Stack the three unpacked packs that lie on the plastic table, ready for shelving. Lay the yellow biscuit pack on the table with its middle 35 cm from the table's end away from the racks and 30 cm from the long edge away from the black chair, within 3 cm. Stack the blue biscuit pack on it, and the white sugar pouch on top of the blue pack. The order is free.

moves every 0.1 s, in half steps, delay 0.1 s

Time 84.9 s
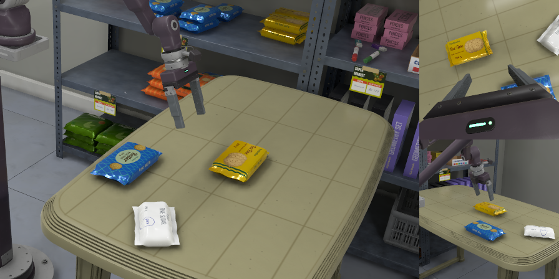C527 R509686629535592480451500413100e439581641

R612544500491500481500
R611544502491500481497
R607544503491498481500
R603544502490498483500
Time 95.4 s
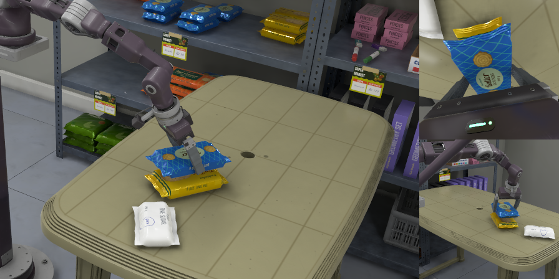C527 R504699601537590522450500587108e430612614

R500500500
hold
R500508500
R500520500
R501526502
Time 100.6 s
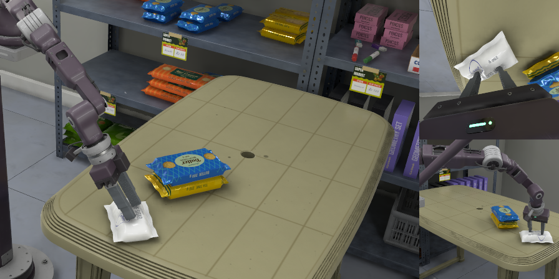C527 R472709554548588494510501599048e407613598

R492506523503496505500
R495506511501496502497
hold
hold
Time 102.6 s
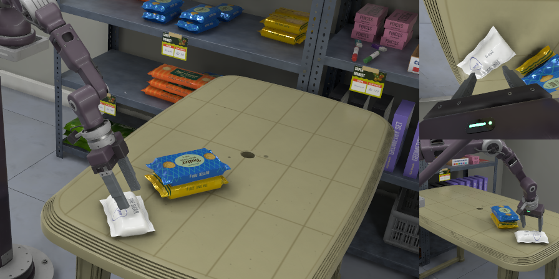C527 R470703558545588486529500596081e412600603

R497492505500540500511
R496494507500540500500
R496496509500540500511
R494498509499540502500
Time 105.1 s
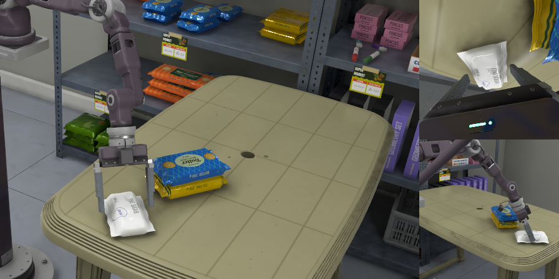C527 R468713558515589456595500532110e443613632

hold
hold
hold
R501502498498502499460
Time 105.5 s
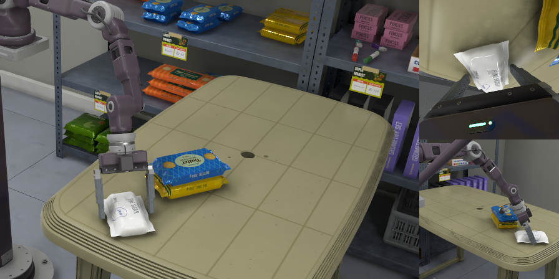C527 R468716557515589456595500532110e443616631

R501502498498502499460
R502502501500500500460
R500500500500500500460
R500500500500500500490
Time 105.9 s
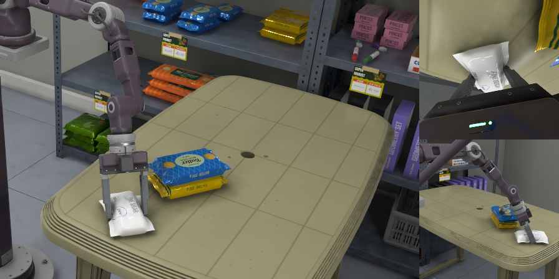C527 R468716557515588456595500532072e443617631

R500498500500500500490
R500498500500500500490
R500498500
hold
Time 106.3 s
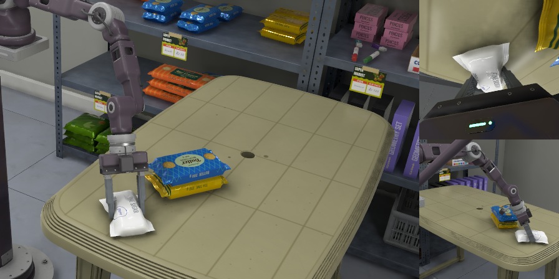C527 R468716557515588456595500531057e443617631

hold
hold
R500496500500498500493
R500482500500494500504
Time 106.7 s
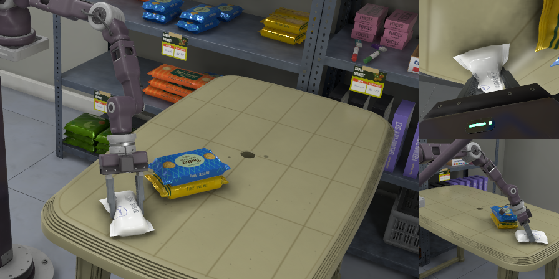C527 R468716557515588456595500532055e443617631

R502466501500490500505
R503452503500482500500
R505446505500472500500
R510440509500464500500
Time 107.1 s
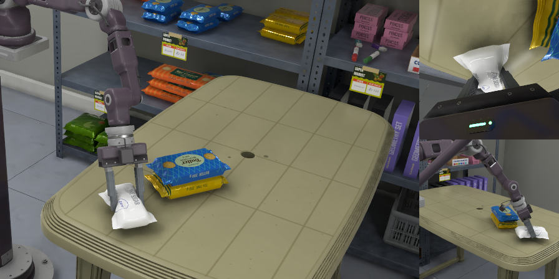C527 R469708558520588457590500543055e440606628

R513438512500460500500
R517438515500460500500
R518440519502460501500
R521442524502460501500
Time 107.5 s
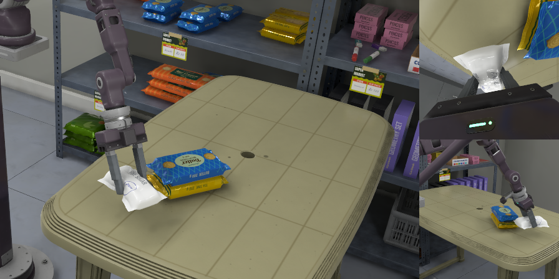C527 R472696561531588465575500566055e432592623

R523444529500458500500
R529448532500458500500
R532452537500460500500
R535458540500460500500
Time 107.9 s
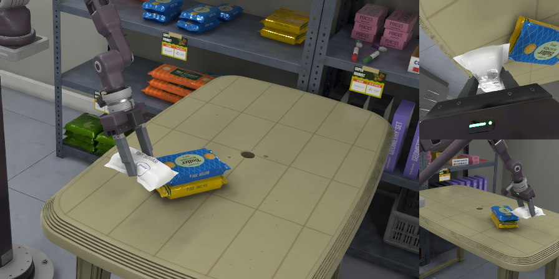C527 R478685567539588475553501585055e425583620

R536462543500460500500
R540468546502458501500
R541472548502460501500
R541480550502460499500
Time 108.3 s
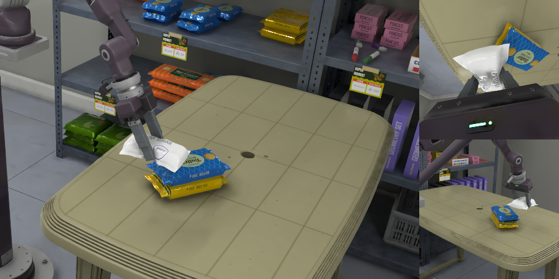C527 R485679576544589487527501596055e422580619

R541486550501460498500
R543492550501460498500
R544496553500460500500
R542502552500460500500
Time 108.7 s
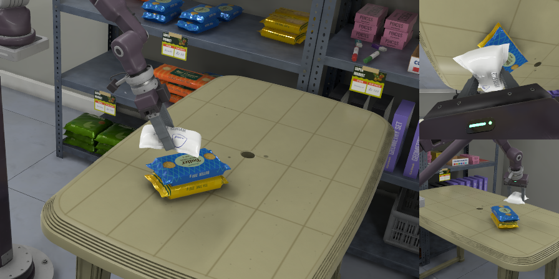C527 R494677586546589500499501600055e422582617

R540508552501460498500
R539516549501458498500
R537522547501460498500
R531530539500462500500
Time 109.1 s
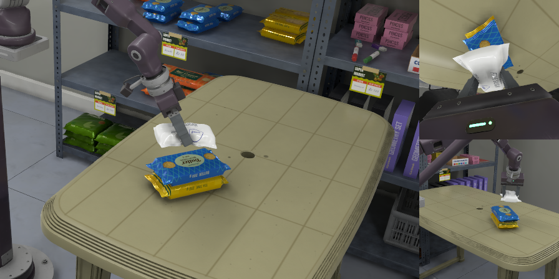C527 R502680596544589513470501595055e425591616

R524536533500466500500
R513534520500472500500
R506526510501482498500
R501516502501490498500
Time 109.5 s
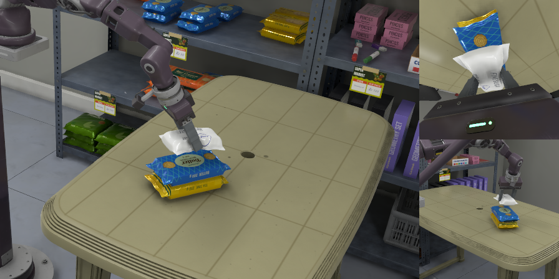C527 R505686601540589522452500588055e429601616

hold
hold
hold
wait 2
R500514500
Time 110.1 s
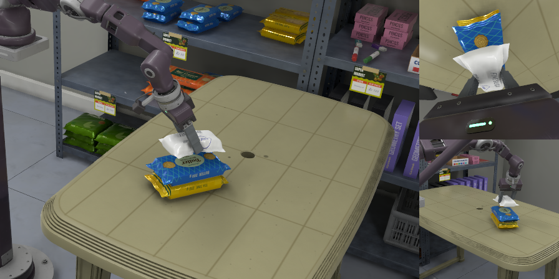C527 R505687601541589523450501587055e429602615

R500530500
R500536500
R500530500
R500522500
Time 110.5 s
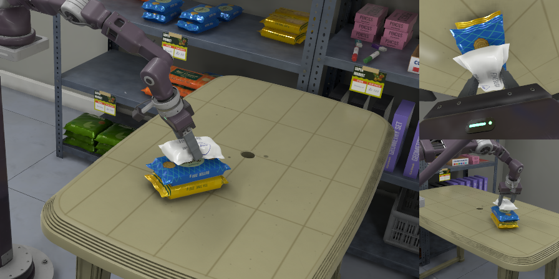C527 R505694601541588523450500587055e430607615

R500516500500500500540
R500508500502500501540
R500502500502500501540
R500500500500500500540
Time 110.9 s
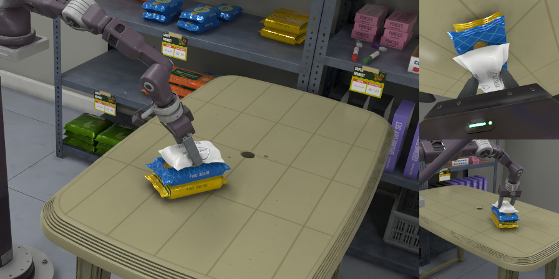C527 R505696601541588523450500587060e430609615

R500500500498500499540
hold
hold
hold
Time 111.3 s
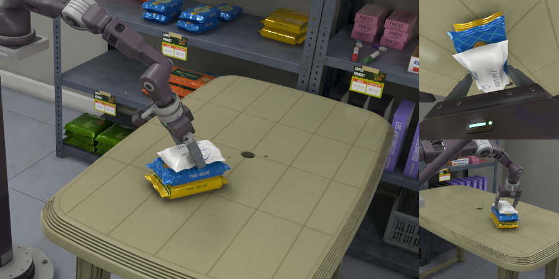C527 R505696601541588523450500587100e430609615

hold
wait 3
R491480494
R482460489
R473440485
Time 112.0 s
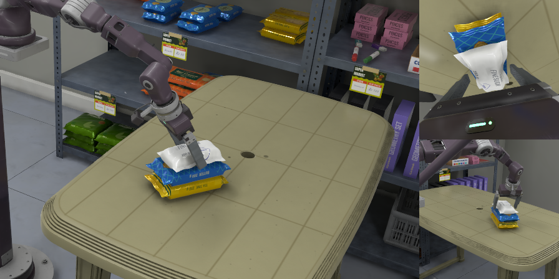C527 R504692600541588523450501587110e429605614

R467432483
R461426492
R458424503
R456430519
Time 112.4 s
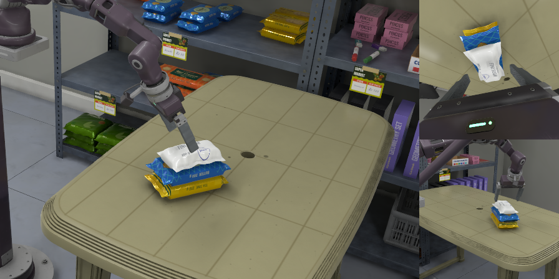C527 R496678598541588522451501587110e421590612

R457436528
R464450526
R474466520
R487482511
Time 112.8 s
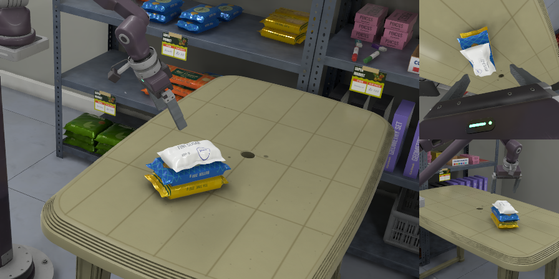C527 R489667603541588522451501587110e414577614

hold
R499500502
hold
hold
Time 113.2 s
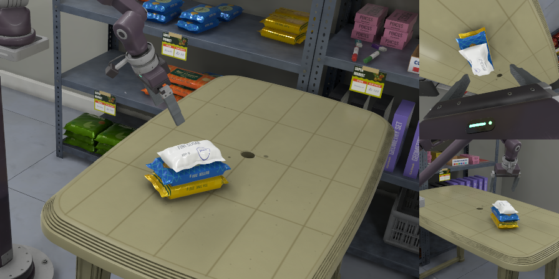C527 R489666604541589523450501587110e413576614

hold
hold
hold
hold
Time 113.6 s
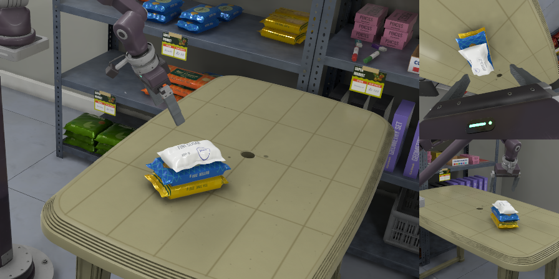C527 R489666604541588523450500587110e413576614

hold
hold
hold
hold
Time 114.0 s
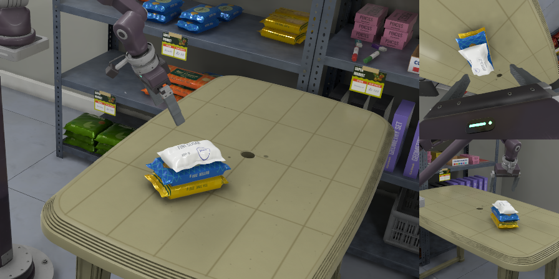C527 R489666604541588523450500587110e413576614

done
